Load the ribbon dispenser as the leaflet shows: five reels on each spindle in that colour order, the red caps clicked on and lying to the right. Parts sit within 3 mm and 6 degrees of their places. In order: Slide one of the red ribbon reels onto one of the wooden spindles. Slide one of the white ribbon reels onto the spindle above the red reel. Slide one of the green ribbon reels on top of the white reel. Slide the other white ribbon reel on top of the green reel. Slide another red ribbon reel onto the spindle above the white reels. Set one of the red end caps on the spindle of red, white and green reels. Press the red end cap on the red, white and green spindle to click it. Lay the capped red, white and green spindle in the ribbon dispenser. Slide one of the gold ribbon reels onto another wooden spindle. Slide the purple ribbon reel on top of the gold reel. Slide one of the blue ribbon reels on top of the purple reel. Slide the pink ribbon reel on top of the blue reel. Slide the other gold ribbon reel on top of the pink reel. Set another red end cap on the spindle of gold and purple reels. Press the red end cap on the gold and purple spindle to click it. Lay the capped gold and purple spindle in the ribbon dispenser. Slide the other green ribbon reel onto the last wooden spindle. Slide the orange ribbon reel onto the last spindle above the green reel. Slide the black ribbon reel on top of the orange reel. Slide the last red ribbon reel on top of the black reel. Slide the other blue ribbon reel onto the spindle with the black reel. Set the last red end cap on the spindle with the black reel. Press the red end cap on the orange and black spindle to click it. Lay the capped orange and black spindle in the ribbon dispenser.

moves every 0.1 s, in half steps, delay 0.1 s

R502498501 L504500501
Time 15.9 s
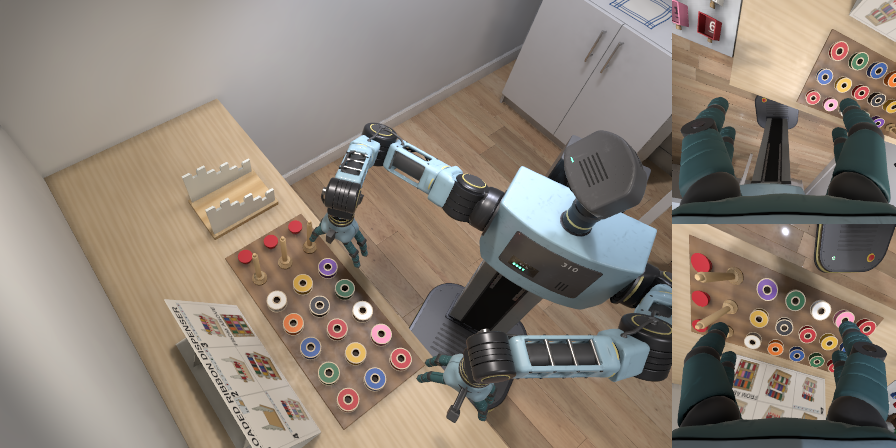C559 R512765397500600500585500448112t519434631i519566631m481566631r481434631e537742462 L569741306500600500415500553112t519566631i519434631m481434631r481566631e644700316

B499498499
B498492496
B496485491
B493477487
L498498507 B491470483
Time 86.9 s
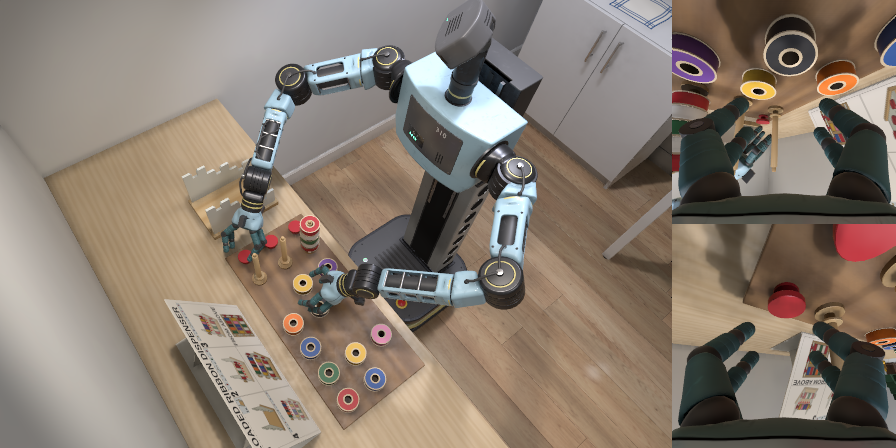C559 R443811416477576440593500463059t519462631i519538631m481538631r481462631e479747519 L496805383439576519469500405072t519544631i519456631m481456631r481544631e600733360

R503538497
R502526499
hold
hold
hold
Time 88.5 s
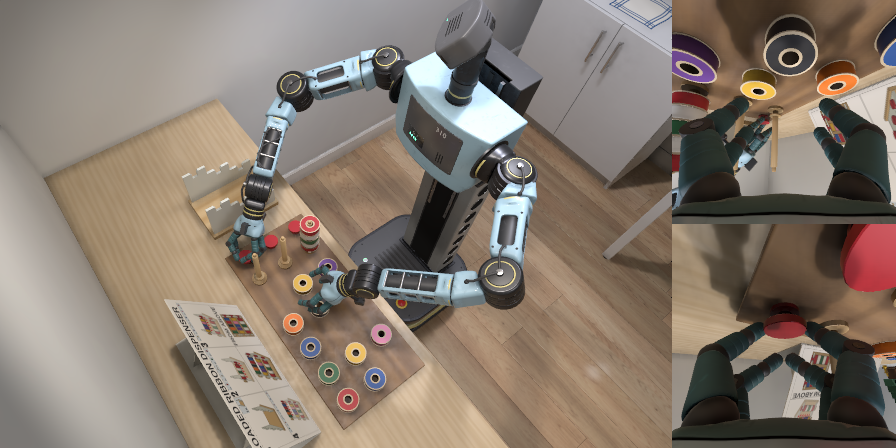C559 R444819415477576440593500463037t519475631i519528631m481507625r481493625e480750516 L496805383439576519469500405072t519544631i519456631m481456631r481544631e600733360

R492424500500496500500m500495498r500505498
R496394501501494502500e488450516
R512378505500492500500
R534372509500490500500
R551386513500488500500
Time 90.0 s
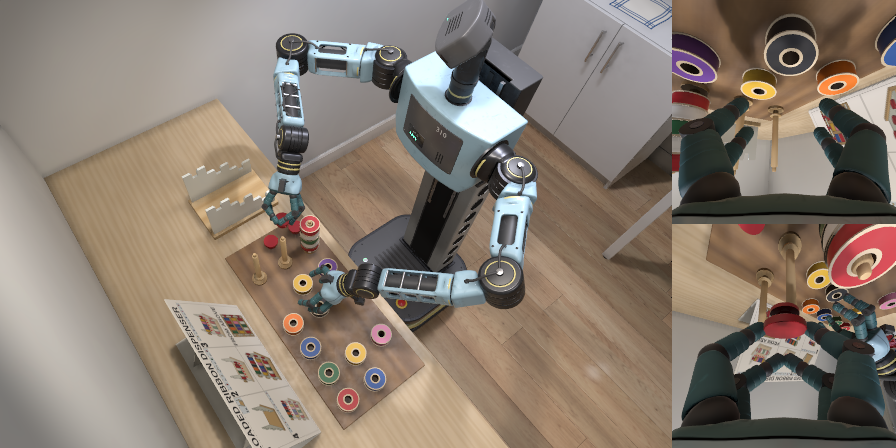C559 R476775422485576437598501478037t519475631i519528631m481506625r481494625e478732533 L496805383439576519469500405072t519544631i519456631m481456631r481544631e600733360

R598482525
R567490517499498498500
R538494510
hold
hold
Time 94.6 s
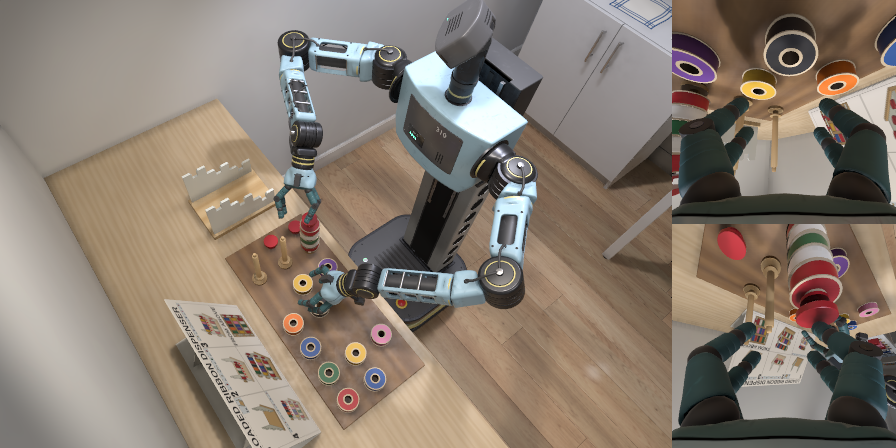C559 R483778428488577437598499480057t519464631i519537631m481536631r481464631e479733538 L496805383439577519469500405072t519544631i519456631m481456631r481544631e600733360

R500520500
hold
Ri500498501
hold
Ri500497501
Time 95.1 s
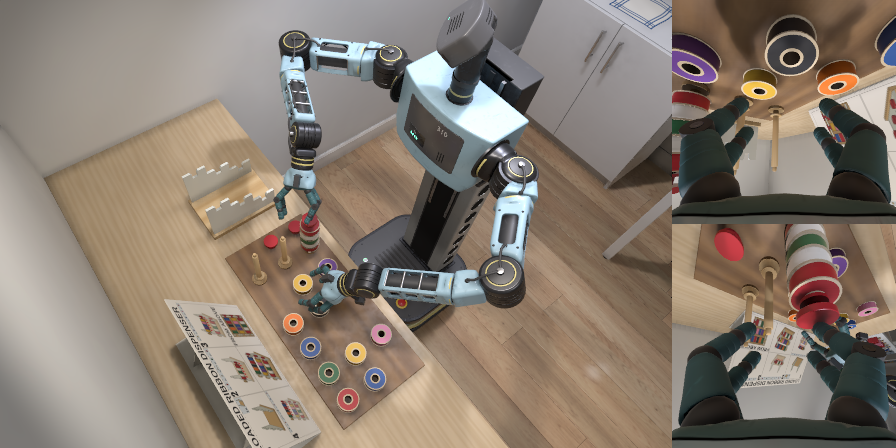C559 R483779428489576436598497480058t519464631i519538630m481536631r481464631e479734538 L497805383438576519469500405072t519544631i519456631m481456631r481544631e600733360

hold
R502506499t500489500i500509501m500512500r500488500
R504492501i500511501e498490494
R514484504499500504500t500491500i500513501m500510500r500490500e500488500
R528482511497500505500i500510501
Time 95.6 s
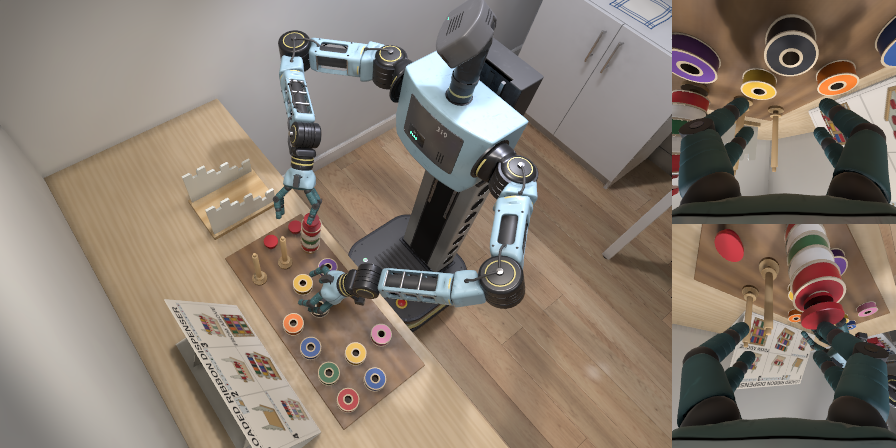C559 R483779428490577437598497480070t519456631i519542631m481542631r481458631e479734538 L496805383439576519469500405072t519544631i519456631m481456631r481544631e600733360

R536488517493502506500i500503500
R535502521493502504500i500499500
R530520525489504505500i500497500
R525534528481506505500
R527542530475508507500i500498500
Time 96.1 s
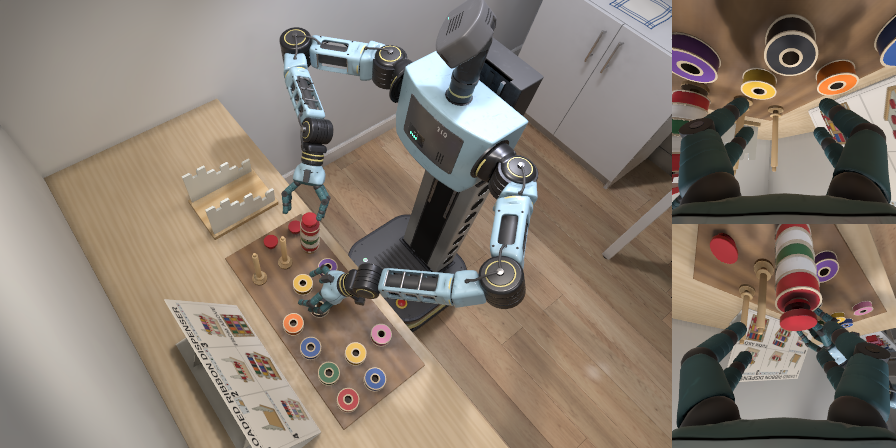C559 R489779431486573433598499478079t519453631i519548631m481547631r481453631e480733542 L496805383439576519469500405072t519544631i519456631m481456631r481544631e600733360

R528544534473508508500
R528544532475508509500
R525540528477506508500
R519540524477506508500
R518546520473508508500
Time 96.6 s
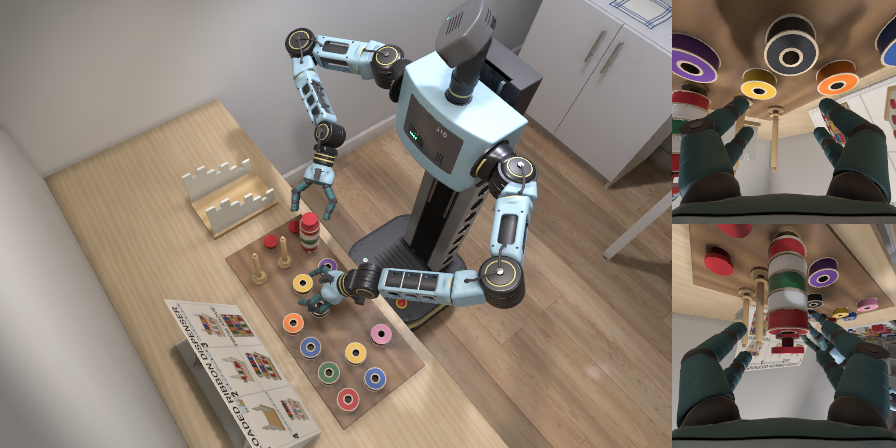C559 R494787437478559423596501473078t519453631i519547631m481547631r481453631e485741551 L496805383439576519469500405072t519544631i519456631m481456631r481544631e600733360

R517548516471510508500
R515544510473508508500
R509542495475508509500
R500548477474508509500
R493550460475508509500
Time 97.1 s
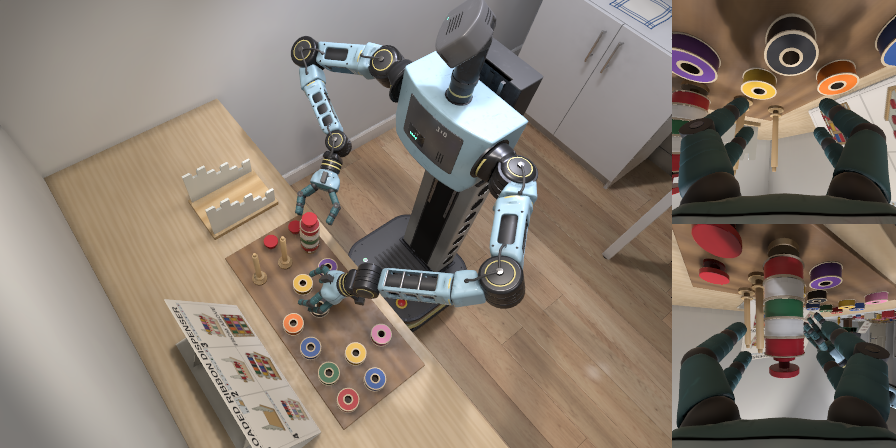C559 R496796438470543415594500467078t519453631i519547631m481547631r481453631e489750555 L496805383439577519469500405072t519544631i519456631m481456631r481544631e600733360

R488544451477506508500
R490530457483504507500e501542458
Re498522471
hold
R499500498
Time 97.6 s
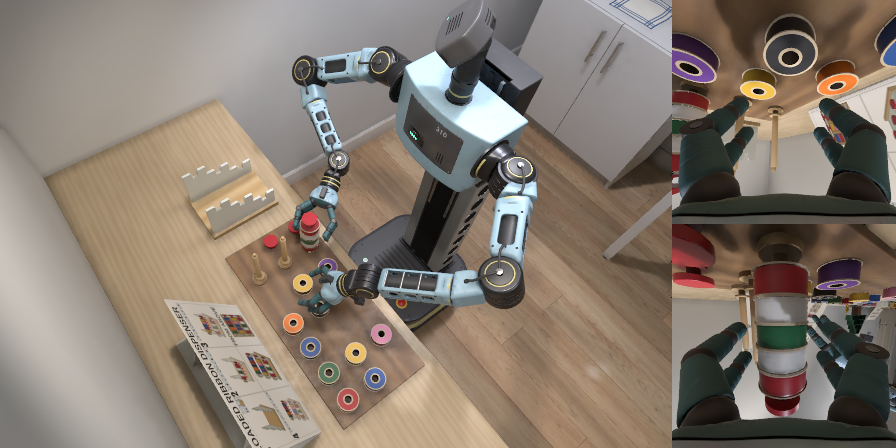C559 R494803430465531411593500464078t519453631i519547631m481547631r481453631e490761548 L496805383439577519469500405072t519544631i519456631m481456631r481544631e600733360

R500498500
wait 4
Rt500506500i500495500m500494500r500506500
Rt500512500i500489500m500488500r500512500
Ri500489500m500488500r500512500
Rt500512500i500489500m500488500r500512500
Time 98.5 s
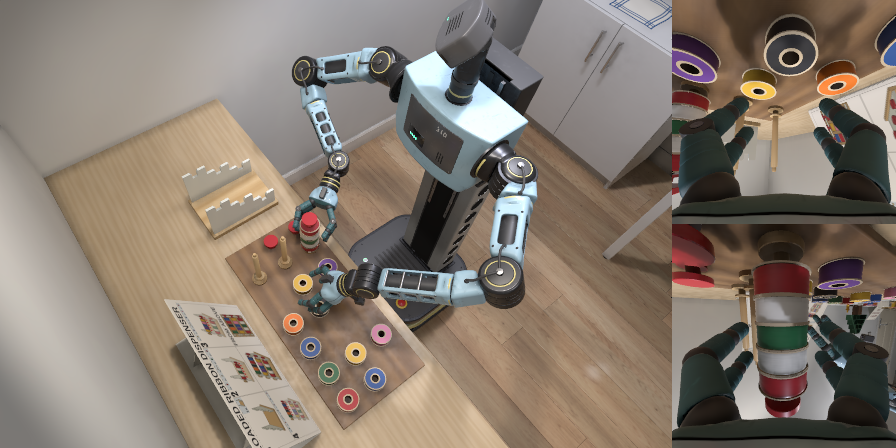C559 R494803430465530411593500464069t519458631i519543631m481543631r481457631e490761547 L496805383439576519469500405072t519544631i519456631m481456631r481544631e600733360

Rt500505500i500489500m500490500r500510500
Rt500500499i500495500m500499500r500505500
Rt500504499i500494499m500494499r500506499
Rt500514497i500482496m500481496r500519496
Rt500523495i500470491m500468491r500531491
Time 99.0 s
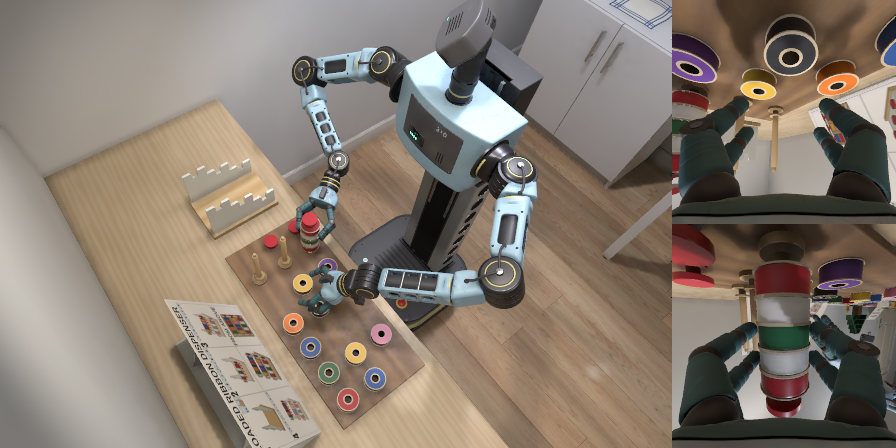C559 R494803430465530411593500464053t519465631i519534632m481535631r481466631e490761547 L496805383439577519469500405072t519544631i519456631m481456631r481544631e600733360

Rt500524494i500467489m500465489r500534489
R501494502499502498500t500522494
R493472510500506494500i500467489
R484448523501510487500
R462432544501514481500
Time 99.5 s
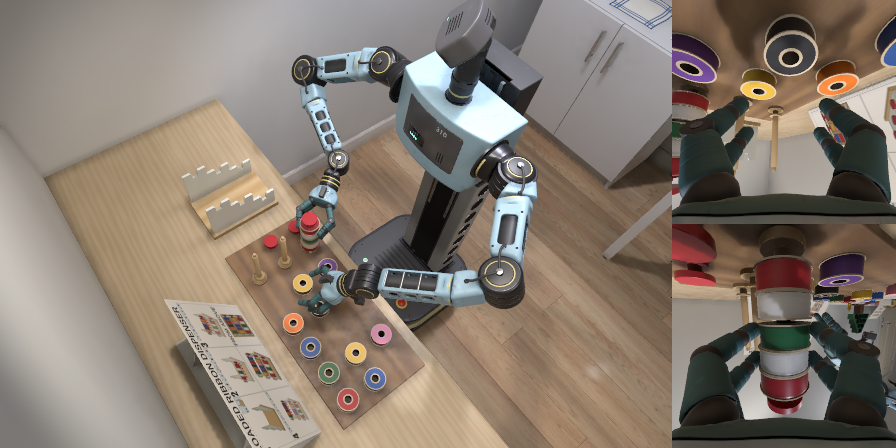C559 R493801431464531412592498462048t519469630i519533631m481533631r481468631e490760547 L496805383439576519469500405072t519544631i519456631m481456631r481544631e600733360

R449430562500518479500
R447446563500518477500
R455464554499520475500
R464478541499526467500
R468486536499534459500
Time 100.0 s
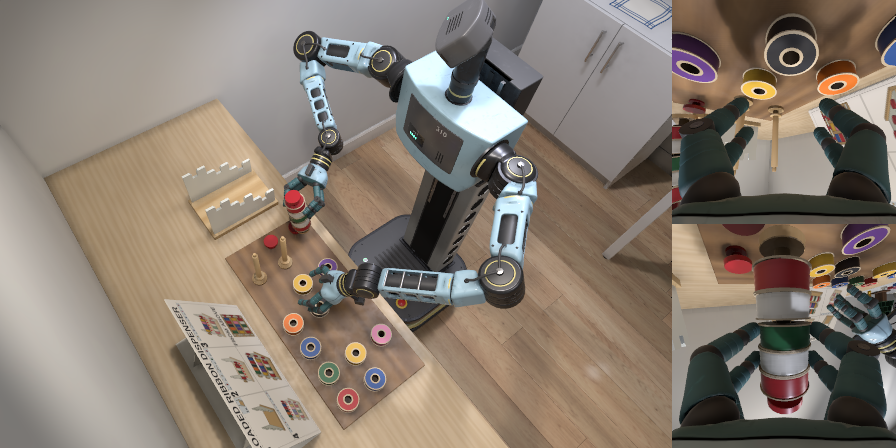C559 R483790442459538417586484451048t519469630i519533631m481532631r481468631e491748559 L496805383439576519469500405072t519544631i519456631m481456631r481544631e600733360

R468490534501540450500
R467492538501544446500
R462494544501544444500
R459496547501544444500
R455498548501544446500
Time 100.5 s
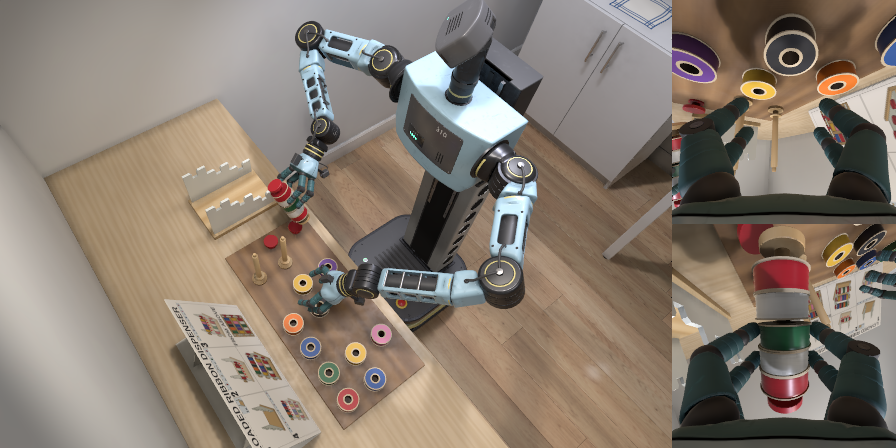C559 R476789450454554430557457430048t519469630i519533631m481532631r481468631e492743562 L496805383439576519469500405072t519544631i519456631m481456631r481544631e600733360

R453500548500542448500
R459500545500536456500
R463500539500530463500
R466502541500530465500
R459504545501532460500
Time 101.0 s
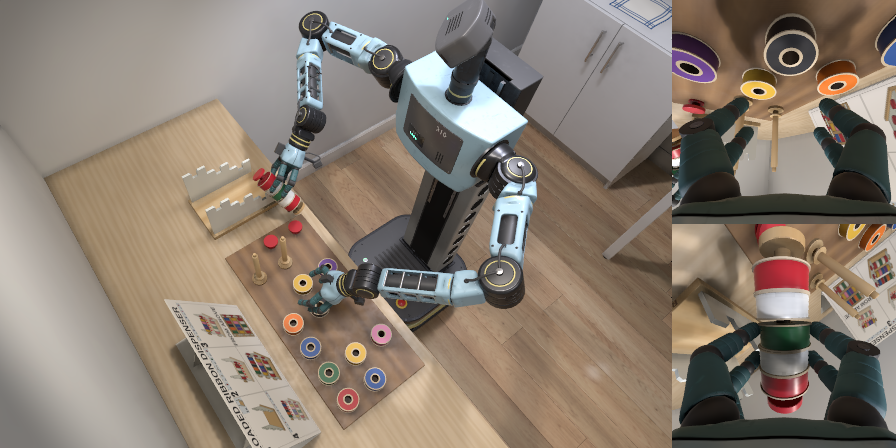C559 R468790459457568441523445420048t519469630i519533631m481532631r481468631e494737566 L496805383439577519469500405072t519544631i519456631m481456631r481544631e600733360

R455506548502538454500
R453508548502542448500
R455506546501544444500
R457508541501544444500
R461506538501544444500
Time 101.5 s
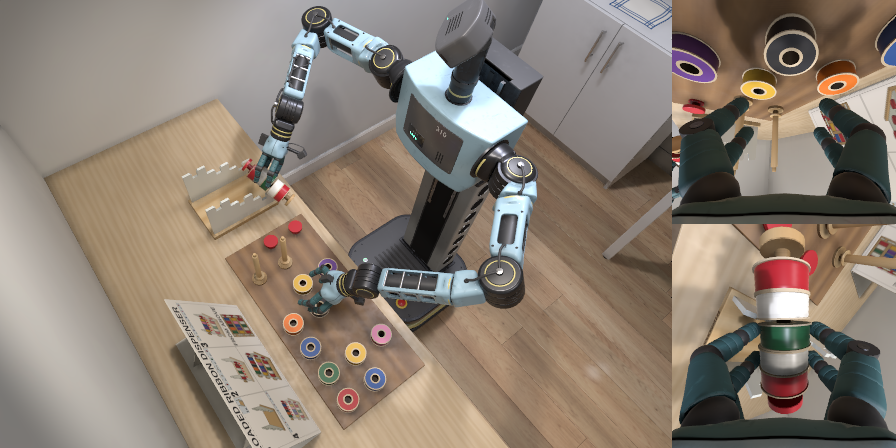C559 R458792469470583453477446419048t519469630i519533631m481532631r481468631e495734568 L496805383439577519469500405072t519544631i519456631m481456631r481544631e600733360

R466506534500544446500
R469506531499538452500
R467510532499532461500
R456520541500528465500
R444532551502526468500
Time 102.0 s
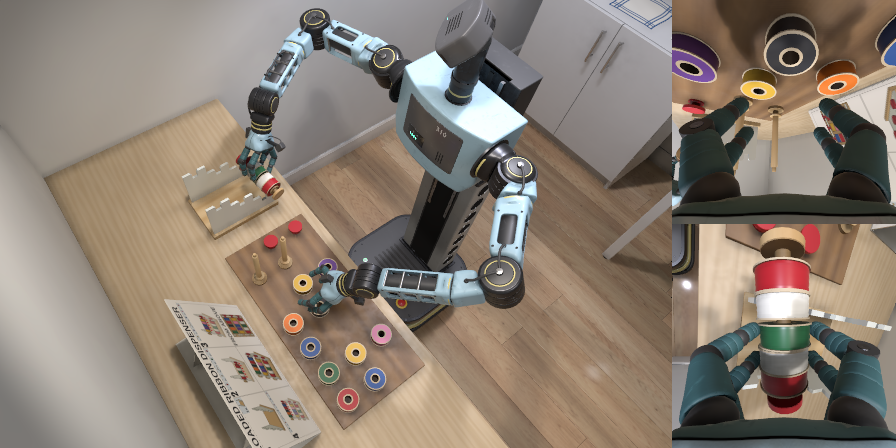C559 R450794477488590458439460431048t519469630i519533631m481532631r481468631e494735566 L496805383439577519469500405072t519544631i519456631m481456631r481544631e600733360

R448538544502524470500
R462536527501520475500
R480524512500514484500
hold
hold
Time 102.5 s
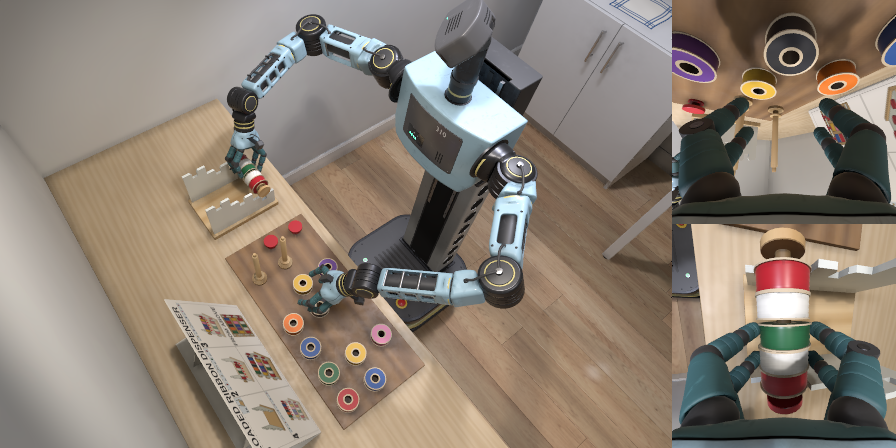C559 R442801483500591459424474441048t519469630i519533631m481532631r481468631e492738563 L496805383439577519469500405072t519544631i519456631m481456631r481544631e600733360

hold
hold
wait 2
R504500501
R504504501499500498500
R505508503t500520495m500467488r500533488e497496497
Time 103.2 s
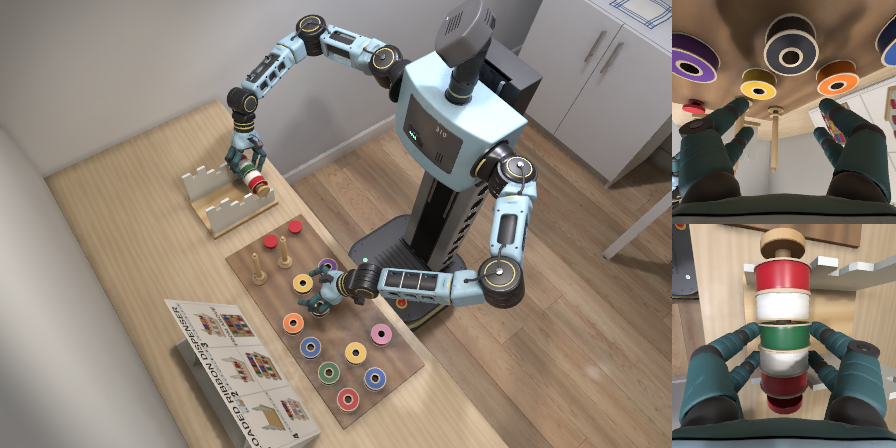C559 R442802483499591459423474442048t519469630i519533631m481532631r481468631e492738563 L496805383439577519469500405072t519544631i519456631m481456631r481544631e600733360

R505512503
R505512503
R504512501
R504512501
R502512501
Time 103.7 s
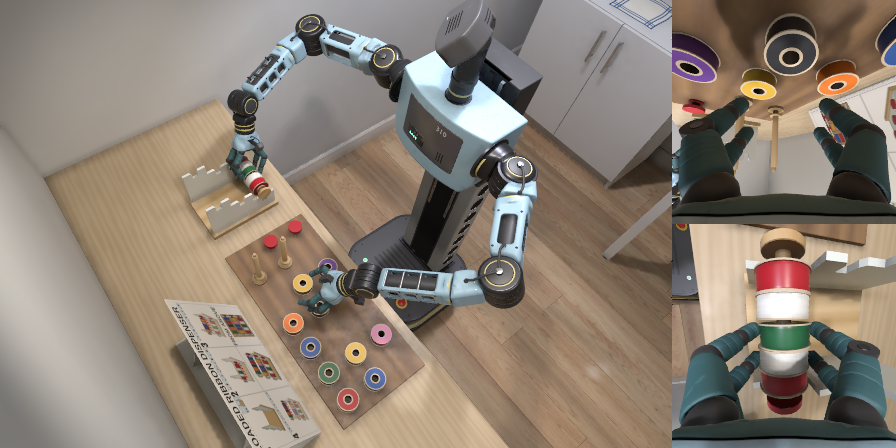C559 R442804484500591459423474442048t519469630i519533631m481532631r481468631e491738563 L496805383439577519469500405072t519544631i519456631m481456631r481544631e600733360

R502512501
R502512499
R504512499
R504512499
R504512499
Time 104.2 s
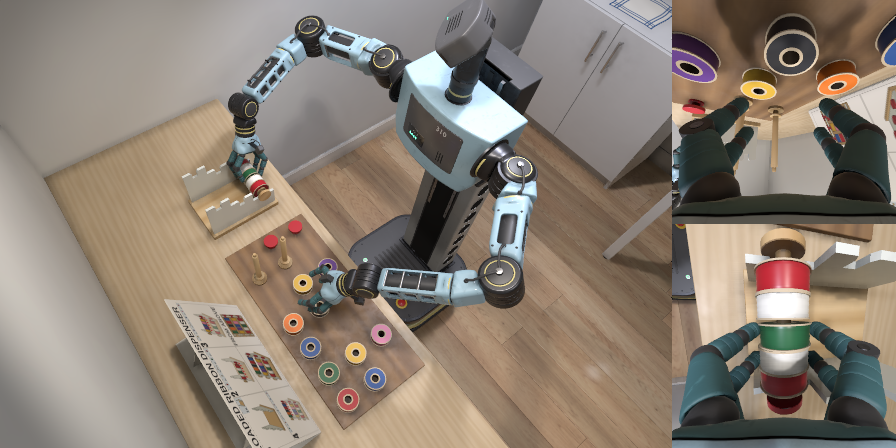C559 R442808484500591459423474442048t519469630i519533631m481532631r481468631e491738562 L496805383439577519469500405072t519544631i519456631m481456631r481544631e600733360

R502512499
R502512501
R502512501
R502512501
R502512501
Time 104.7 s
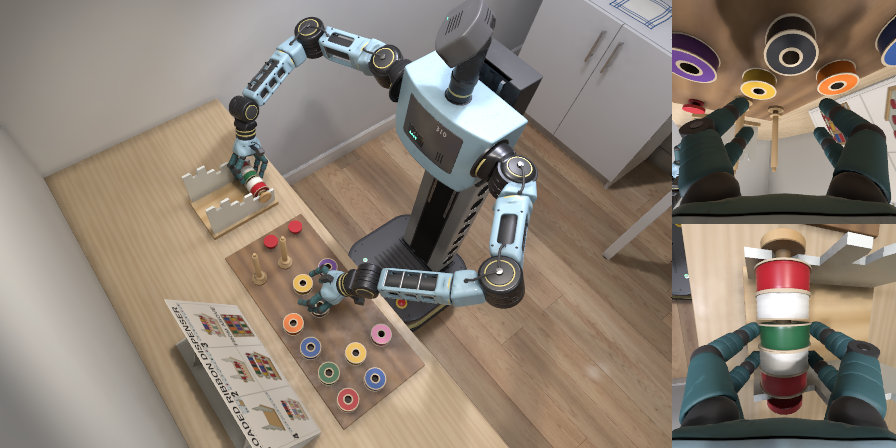C559 R442811484500591459423474442048t519469630i519533631m481532631r481468631e491739562 L496805383439577519469500405072t519544631i519456631m481456631r481544631e600733360

R501512502
R501512502
R502508501
R504504499
hold
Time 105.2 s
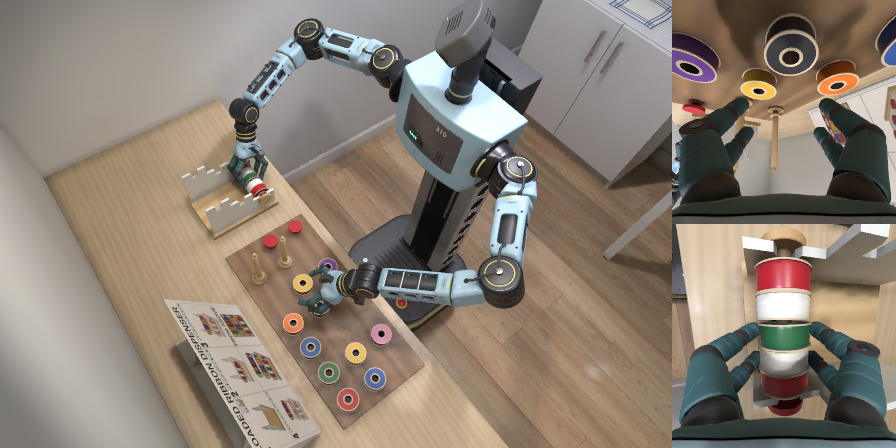C559 R442813484500591459423474442048t519469630i519533631m481532631r481468631e491740561 L496805383439577519469500405072t519544631i519456631m481456631r481544631e600733360

hold
hold
hold
Rt500510498i500483496m500482496r500518496 L492506515
Rt500501500i500499500m500499500r500499500 L481512530
Rt500498500i500502500m500502500r500498500 L475514538
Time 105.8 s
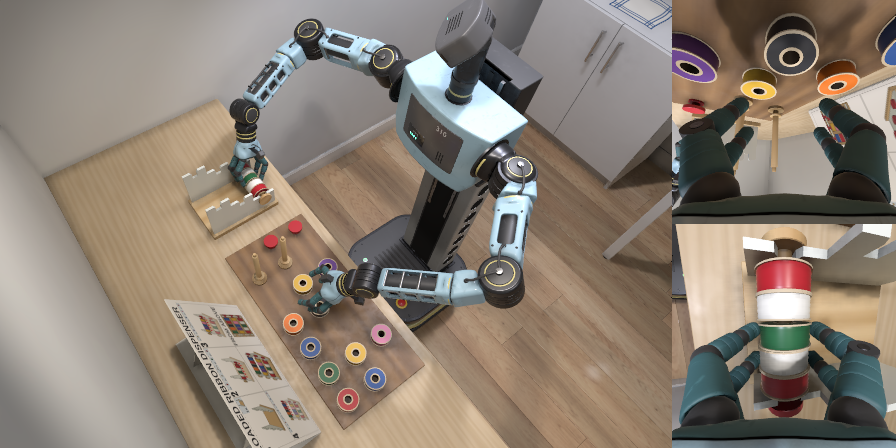C559 R442813484500591459423474442049t519469630i519533631m481532631r481468631e491740561 L496806384439577519469500405072t519544631i519456631m481456631r481544631e599733360

R502496501t500496500i500504500m500504500r500496500 L475514538
R505482505t500492500i500507500m500508500r500493500 L472518541
R507464510t500491501i500507500m500508500r500492500 L469522546500500500500
R509446516t500494501i500504500m500505500r500495500 L469524546e450514522
R507436519t500498500r500498500 L476522540e456512521
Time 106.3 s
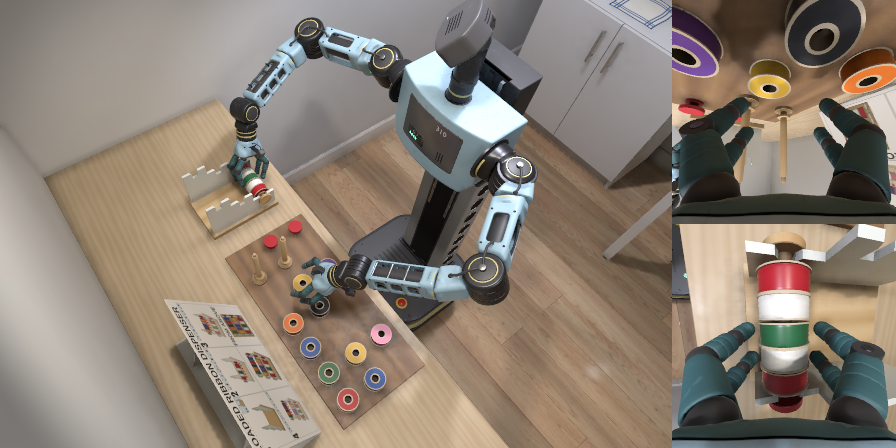C559 R443811484500591459423474442063t519461631i519540631m481540631r481460631e491739562 L490809392439577520469500405072t519544631i519456631m481456631r481544631e591735363

R508424523 L484516525e469508515
R511420524t500501500
R510424522 L501502504
R509438516
R507462510499500498500
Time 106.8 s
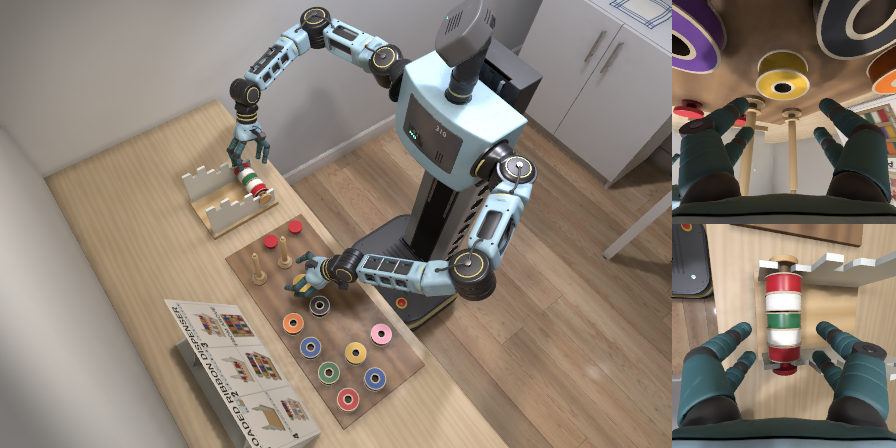C559 R444797489500591459423474442066t519459631i519541631m481541631r481458631e495734568 L486813397439577520469500405072t519544631i519456631m481456631r481544631e586736366

hold
hold
hold
hold
L502516501
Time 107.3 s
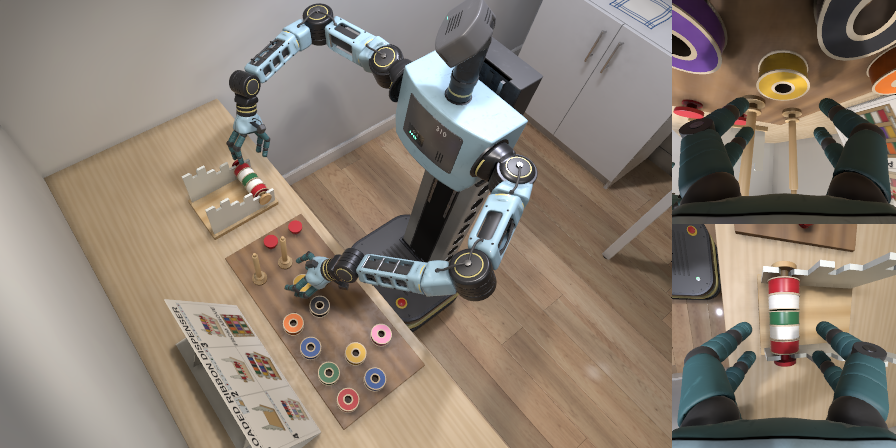C559 R444792490501591459423475442066t519459631i519541631m481541631r481458631e496733569 L486813397439577520469500405072t519544631i519456631m481456631r481544631e586736366

L500532500
L500542500
R502498499 L502538499
L502526501
hold
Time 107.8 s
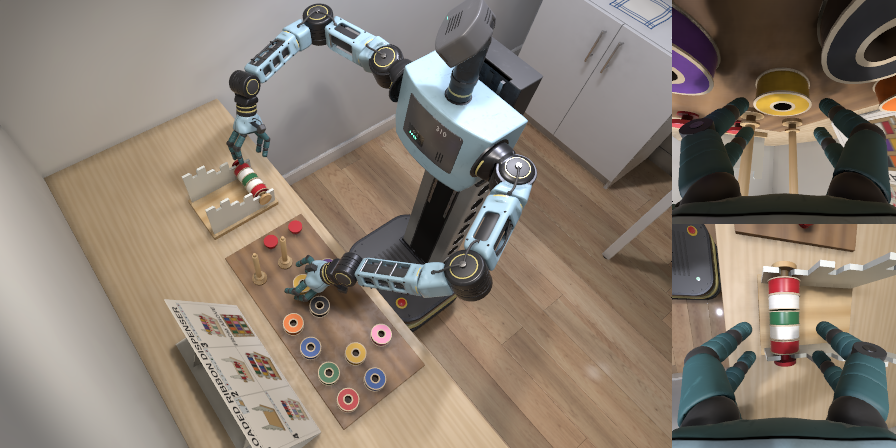C559 R444792490501591459423475442066t519459631i519541631m481541631r481458631e496733569 L486818397439577520469500405072t519544631i519456631m481456631r481544631e584740367

hold
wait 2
Lt500488500i500512500m500512500r500488500
L504498499
Lt500488500i500512500m500512500r500488500
Lt500499500i500501500m500502500r500499500
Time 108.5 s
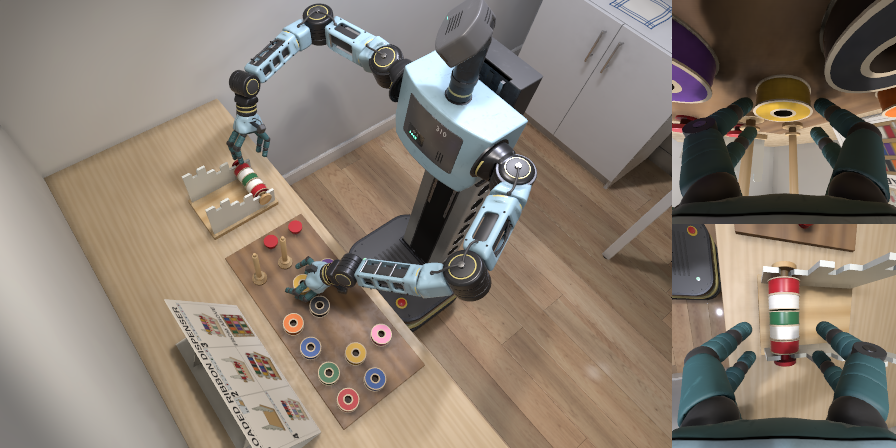C559 R444792490501591459423475442066t519459631i519541631m481541631r481458631e496733569 L486820397439577520469500405063t519539631i519460631m481460631r481540631e584741367

Lt500492499i500513498m500512498r500489498
Lt500484496i500526494m500523494r500477494
Lt500477494i500535490m500531490r500469490
Lm500523491
L502484501t500475493i500537487m500516493r500483493
